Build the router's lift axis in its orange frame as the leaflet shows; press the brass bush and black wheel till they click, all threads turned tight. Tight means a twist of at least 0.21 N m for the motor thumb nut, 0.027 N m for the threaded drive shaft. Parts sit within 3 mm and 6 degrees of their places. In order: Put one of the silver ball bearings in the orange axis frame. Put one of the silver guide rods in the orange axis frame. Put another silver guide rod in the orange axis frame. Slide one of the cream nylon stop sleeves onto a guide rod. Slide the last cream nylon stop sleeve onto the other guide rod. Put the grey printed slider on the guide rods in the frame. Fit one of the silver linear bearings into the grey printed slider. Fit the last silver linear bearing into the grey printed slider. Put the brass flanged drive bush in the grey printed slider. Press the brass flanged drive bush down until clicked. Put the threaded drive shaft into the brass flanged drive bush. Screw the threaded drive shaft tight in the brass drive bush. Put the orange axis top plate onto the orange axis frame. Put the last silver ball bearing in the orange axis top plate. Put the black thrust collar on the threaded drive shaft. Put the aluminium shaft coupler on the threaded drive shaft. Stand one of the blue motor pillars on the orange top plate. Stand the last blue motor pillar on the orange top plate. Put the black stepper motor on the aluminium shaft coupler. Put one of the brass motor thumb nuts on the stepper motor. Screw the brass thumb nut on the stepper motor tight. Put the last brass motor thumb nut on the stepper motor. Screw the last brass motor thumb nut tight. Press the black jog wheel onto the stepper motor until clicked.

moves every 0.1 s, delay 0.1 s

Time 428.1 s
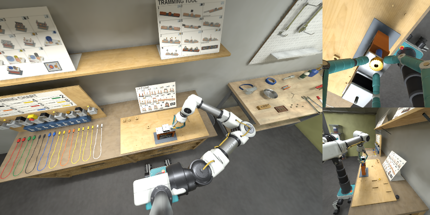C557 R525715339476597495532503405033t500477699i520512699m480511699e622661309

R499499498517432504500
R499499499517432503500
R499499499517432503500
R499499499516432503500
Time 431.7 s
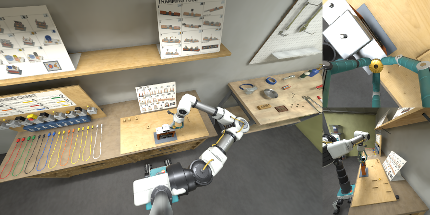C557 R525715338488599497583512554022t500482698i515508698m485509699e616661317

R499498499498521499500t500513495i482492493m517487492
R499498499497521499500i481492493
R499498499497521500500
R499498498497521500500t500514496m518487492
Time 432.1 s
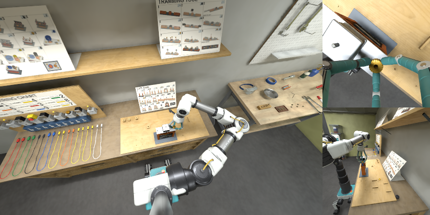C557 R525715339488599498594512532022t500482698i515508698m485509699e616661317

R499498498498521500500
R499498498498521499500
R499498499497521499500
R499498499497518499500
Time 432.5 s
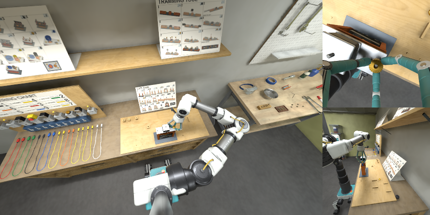C557 R525715338488599498599512508022t500482698i515508698m485509699e617661316

R499498499498514500500
R499498498499510500500
R499498498499508500500
R499498499499508500500i481494494m517485492
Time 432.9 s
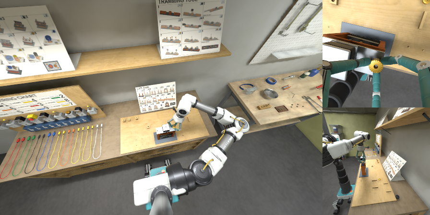C557 R525715338488599497599512490022t500482698i516507698m486509699e616661317

R499498499499508500500
R499498499499507500500
R499498499499507500500
R499498499499507500500
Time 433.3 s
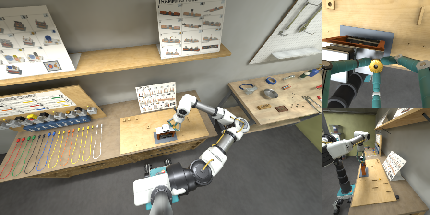C557 R525715338488599497598511481022t500482698i516507698m486509699e616661317

R499498499499507500500i480495494m516484492e503497496
R499499499500498500500
hold
hold
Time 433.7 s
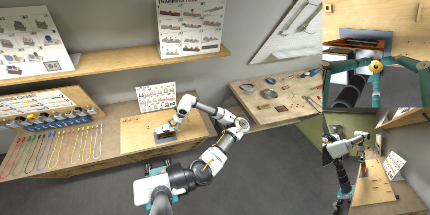C557 R525715339488599497596511476022t500482698i515507698m485509699e617660317

hold
hold
R499498498500507500500
R499498498499512500500
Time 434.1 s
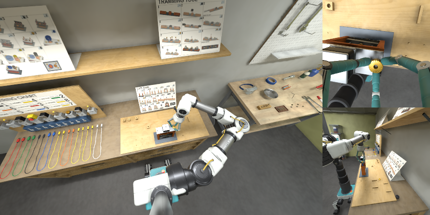C557 R525715339488599497597511479022t500482698i515508698m485508699e617660317

R499498498499511500500
hold
hold
hold
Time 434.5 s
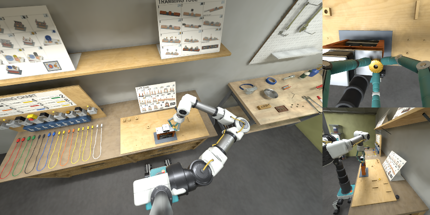C557 R525715338488599498595511469022t500482698i515508698m485508699e617660316

R499498498500501500500
hold
Ri480496494
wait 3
R499497498
hold
hold
R499498498499507500500
R499498498498512500500
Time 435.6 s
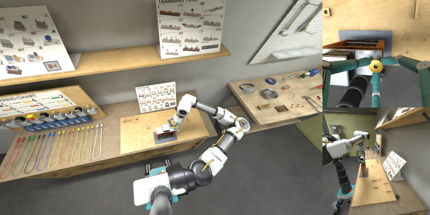C557 R525715338488599498594511469022t500482698i515508698m485508699e617660316

R499498498499511500500
hold
R499498498500503500500m516484492
hold
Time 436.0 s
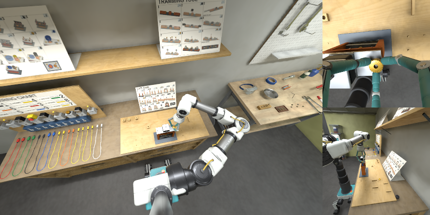C557 R525715338488599498591510459022t500482698i515507698m485508699e617660316

hold
hold
R499497498499506500500
R499497498498512500500
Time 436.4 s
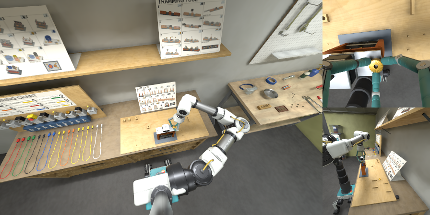C557 R525715338488599498590510458022t500482698i516507698m485508699e617660316

R499498498498511500500
R499498498499507500500
Ri479498494
hold
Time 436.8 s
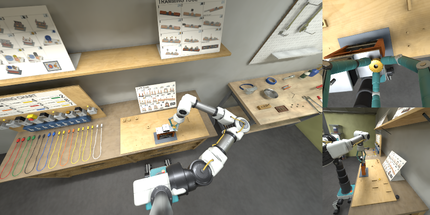C557 R525715338488599497586509449022t500482698i516507698m485508699e617660316

hold
R499498498500505500500
R499498498499508500500
R499498499499508500500
Rm516483491
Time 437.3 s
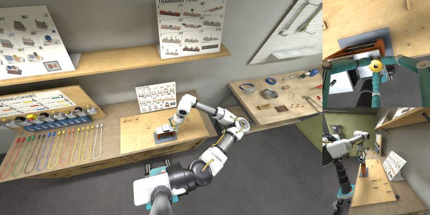C557 R525715338488599498583509446022t500482698i516507698m485508699e617660316

hold
hold
R499498498499505500500
R499498498499508500500
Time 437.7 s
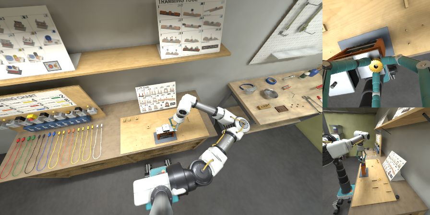C557 R525715338488599498581508443022t500482698i516507698m485508699e617660316

R499498498499508500500i478499494m516482491
hold
hold
hold
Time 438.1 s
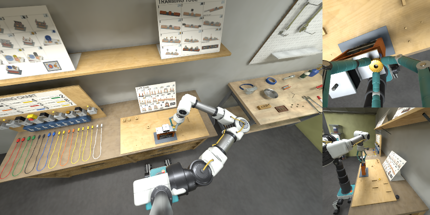C557 R525715338488599498577508437022t500482698i516507699m486508699e617660316

hold
R499498499500505500500
R499498499499509500500
hold
R499498499499505500500
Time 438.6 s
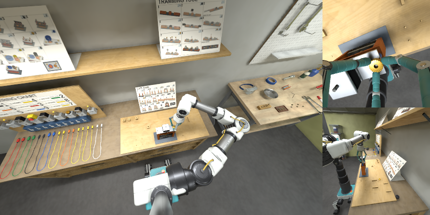C557 R525715338488599498575508434022t500482698i516508699m486508699e617660316

hold
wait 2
Rt500507498i489499497m508490496
Rt500501500i500500501m500500501
R499497498t500499500i501501500m499500500
